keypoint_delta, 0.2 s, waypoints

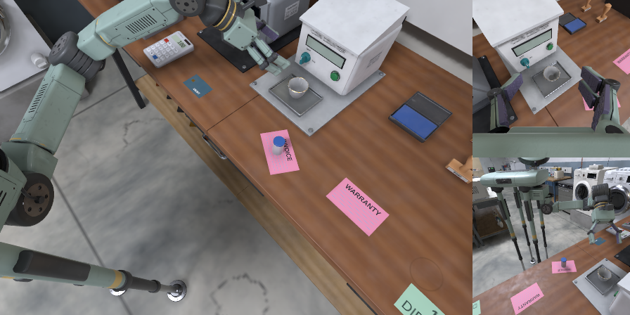R 86 468 544, 75 65 6, 7 0 -100, 100. Camera 1524, -3 88 48, 100 3 0

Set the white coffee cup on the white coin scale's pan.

done
